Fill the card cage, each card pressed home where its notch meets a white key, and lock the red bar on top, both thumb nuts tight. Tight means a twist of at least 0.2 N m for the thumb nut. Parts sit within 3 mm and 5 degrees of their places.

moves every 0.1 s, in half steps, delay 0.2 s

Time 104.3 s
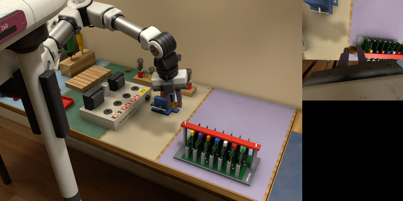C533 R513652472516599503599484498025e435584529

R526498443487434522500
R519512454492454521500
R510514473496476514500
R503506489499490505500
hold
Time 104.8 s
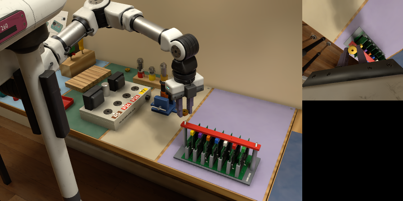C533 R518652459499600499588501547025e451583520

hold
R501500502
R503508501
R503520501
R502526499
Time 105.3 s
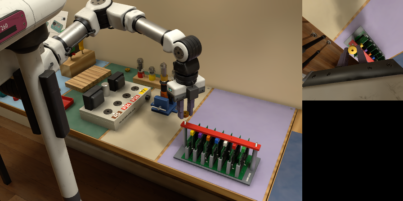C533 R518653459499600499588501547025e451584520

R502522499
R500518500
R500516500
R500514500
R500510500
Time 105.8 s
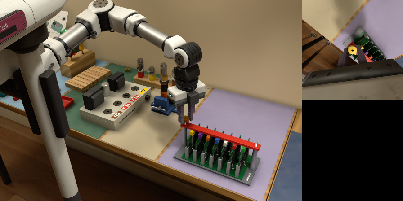C533 R518658459499600499588501548025e452586520

R500506500500526500500
R500506500500574500500
R500508500500614500500
R500508500500628500500
R500508500499630498500
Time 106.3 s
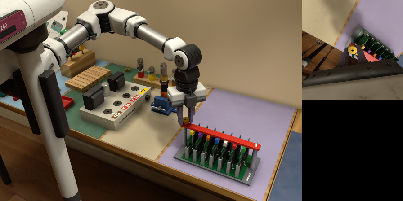C533 R518658459499600499600501507025e452588521

R500508500499630498500e500526504
R500506500500630500500e500524504
R500506500500630500500
R500506500500630500500
R500506500500630500500
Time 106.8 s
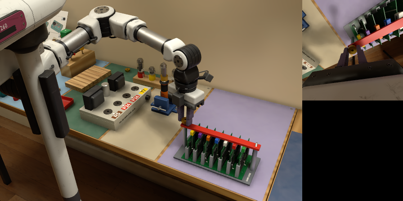C533 R518658459499600499550499414025e452593522

R500506500500632500500
R502506499500632500500e503520501
R502506499500630500500
R502506499500630500500
R502506499500630500500
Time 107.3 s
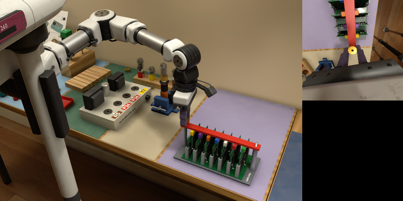C533 R518658460500600499444499417025e452596522

R502506499500632500500
R502506499500632500500e501522502
R502506499500630500500
R501506497500630500500
R501506497500630500500
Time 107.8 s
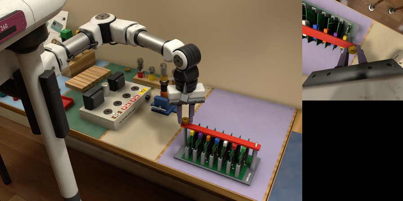C533 R518658460500600499401500514025e452600523

R501506497500630500500
R501506497500630500500
R501506497500632500500
R501506497500632500500
R501506497500630500500e505514497
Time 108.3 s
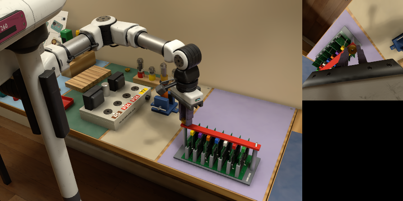C533 R519658459500600499469501595025e453601522

R501506497500630500500
R501506497500604500500
R499506498500558500500
hold
hold
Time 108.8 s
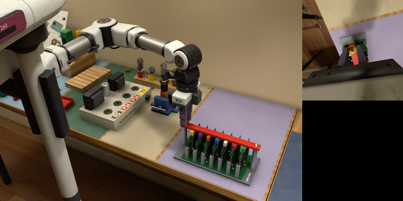C533 R519658459499600499556501583025e453603522

hold
R499504498500500500510
R499502498500492500507
R500500500500450500500
R500500500500404500500
R501500502500378500500
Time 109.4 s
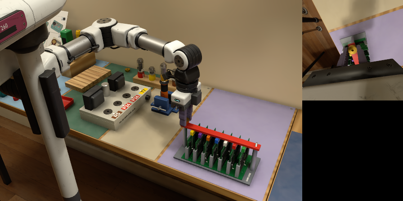C533 R519659459499600499547502588035e453602522

R501500502500372500500e498496501
R501500502500372500500
R500500500500372500500
R498500501500370500500
R498500501500370500500
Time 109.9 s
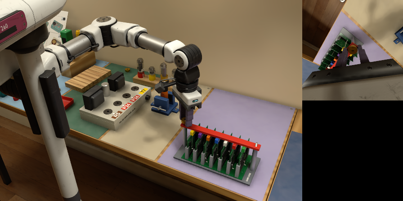C533 R519658459500600499443501582032e453601522

R498500501500372500500
R500500500500372500500e498496501
R499500498500372500500
R499500498500370500500
R497500499500370500500
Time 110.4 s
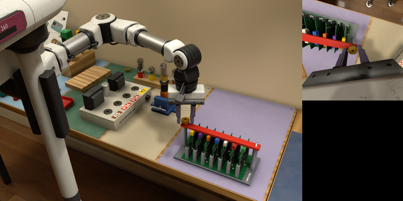C533 R518659459500600499401499485032e452598522

R498500501500372500500
R500500500500372500500
R500500500500372500500
R499500498500370500500
R499500498500370500500
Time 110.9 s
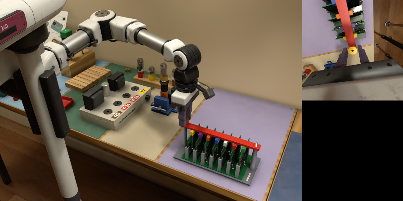C533 R518659459499600499481499402032e452595522

R502500499500372500500e502488496
R502500499500372500500
R500500500500372500500
R500500500500370500500
R502498499500370500500
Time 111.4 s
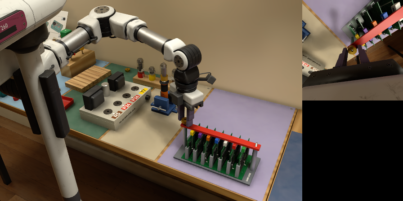C533 R518659459499600499573500431032e452591521

R502500499500372500500e501484495
R502500499500372500500
R500500500500380500468
R501498502500420500500
R501500502500466500500
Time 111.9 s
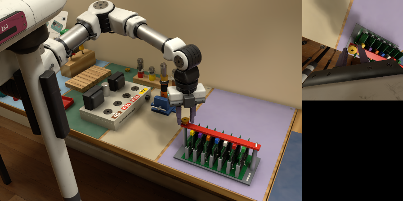C533 R518658459499600498594501534032e452586520

hold
hold
hold
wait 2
R500500500500550500500
R500500500502600499500
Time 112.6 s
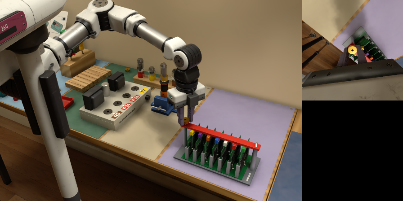C533 R518658459499600498588501548024e452585520

R500500500500628500500
R500502500500628500500e501526506
R500502500500628500500
R500502500500628500500
R500502500500630500500
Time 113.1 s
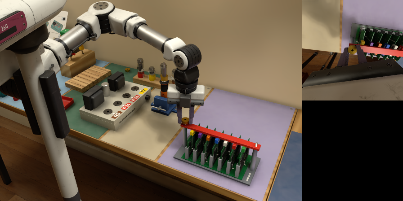C533 R518658459499600499593500463024e452590521

R500502500500630500500
R500502500500630500500
R500502500500628500500e499524505
R500502500500628500500
R502502499500630500500
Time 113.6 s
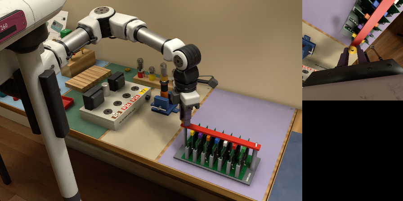C533 R518658459499600499507499400024e452594522

R502502499500630500500
R502502499500630500500
R502502499500630500500
R502502499500630500500
R502502499500628500500e501520502
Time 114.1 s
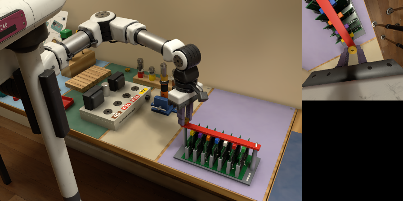C533 R518658460500600499408499460024e452597522

R501502497500628500500
R501502497500630500500
R501502497500630500500
R501502497500630500500
R501502497500628500500
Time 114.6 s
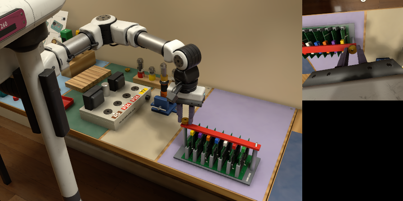C533 R519658460500600499424501565024e452600523

R501502497500628500500e503514498
R501502497500630500500
R501502497500630500500
R499502498500622500510
R499502498500580500507
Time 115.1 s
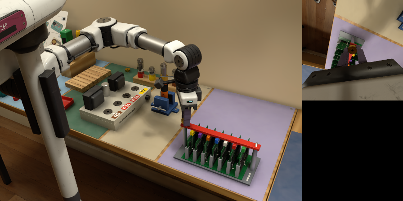C533 R519658459500600499515501599024e453602522

hold
hold
hold
hold
hold
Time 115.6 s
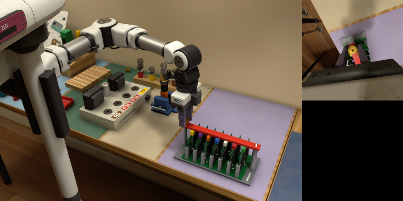C533 R519659459500600499557501582031e453603522

hold
R500500500500450500500
R500500500500402500500
R501500502500374500500
R501500502500372500500e500500500
R501500502500370500500
R500500500500372500500
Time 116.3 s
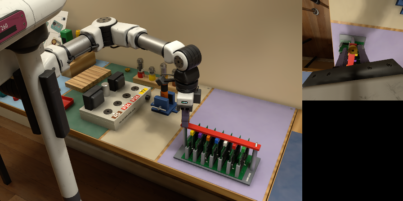C533 R519659459500600499496501600031e453601522

R498500501500372500500
R498500501500372500500
R498500501500370500500
R500500500500370500500
R500500500500372500500
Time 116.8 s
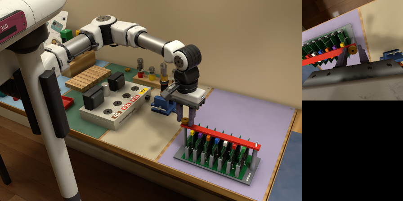C533 R518659459500600499408500540031e452599522

R500500500500372500500
R497500499500372500500
R497500499500370500500e497494502
R498500501499370498500
R500500500499372498500
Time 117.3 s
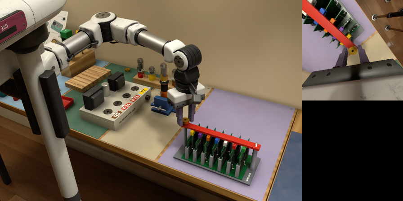C533 R518659459499600499424499435031e452596522

R500500500500372500500
R501500497500372500500
R501500497500370500500
R501500497500370500500
R500500500500372500500
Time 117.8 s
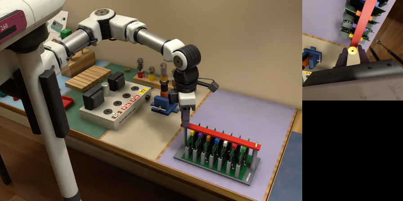C533 R518659459500600499525499403031e452593522

R500500500500372500500
R502498499500372500500e501488497
R502500499500370500500
R503500501500370500500
R501500502500380500468
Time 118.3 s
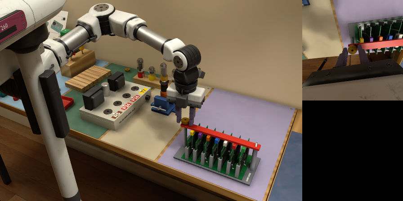C533 R518659459500600499598500480031e452589521

R501498502500422500500
R500500500500468500500
R500500500500494500500
hold
hold
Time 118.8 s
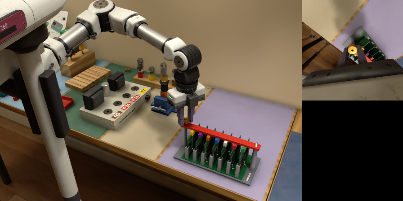C533 R518659459499600499588501547025e452586520

R500500500500550500500
R500500500500600500500
R500502500500626500500
R500502500500628500500
R500502500500628500500
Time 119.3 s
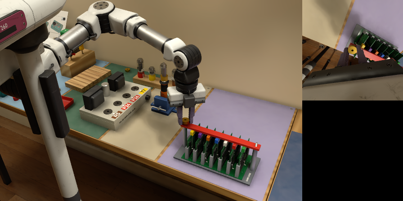C533 R518659459500600499600500495024e452588521

R500502500500630500500e500524504
R500502500500630500500
R500502500500630500500
R500502500500628500500
R500502500500628500500
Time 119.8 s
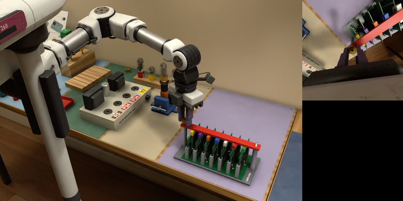C533 R518659459500600499539499408024e452593522

R500502500500628500500
R502502499500630500500e503520501
R502502499500630500500
R502502499500630500500
R502502499500630500500
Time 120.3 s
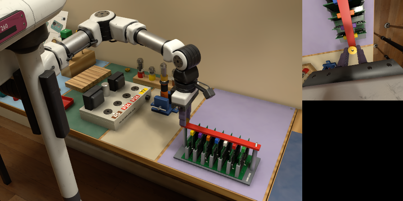C533 R518659460500600499434499425024e452597522

R502502499500630500500
R502502499500628500500
R501502497500628500500
R501502497500630500500e505516497
R501502497500630500500
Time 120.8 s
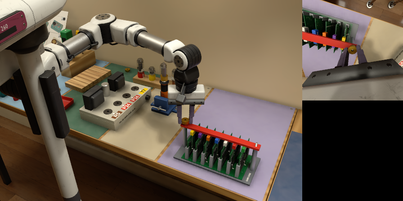C533 R518659460499600499403500526024e452599522

R501502497500630500500
R501502497500628500500
R501502497500628500500
R501502497500630500500
R500502496500630500500
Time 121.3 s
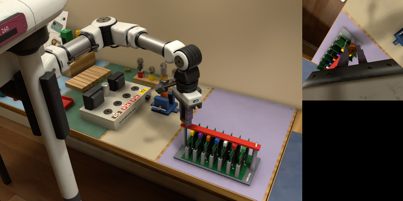C533 R519659459499600499481501598024e453602522

R499502498500622500510
R499502498500580500507
hold
hold
R499502498500500500500
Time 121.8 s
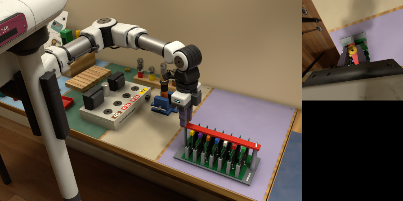C533 R519659459500600499558501582024e453602522

hold
hold
hold
R501500502500450500500
R501500502500400500500
R501500502500372500500
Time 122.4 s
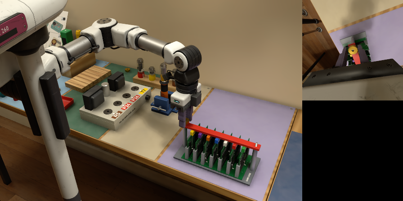C533 R519659459500600499557501582031e453602522

R501500502500372500500
R501500502500372500500
R498500501500370500500
R498500501500370500500
R498500501500372500500
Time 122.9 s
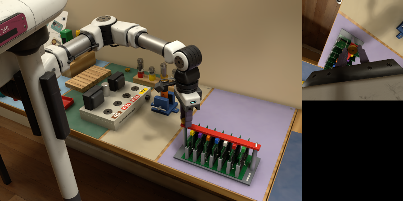C533 R519659459499600499454501589031e453599522

R500500500500372500500
R500500500500370500500e497494502
R498500501500370500500
R497500499500372500500
R499498498500372500500
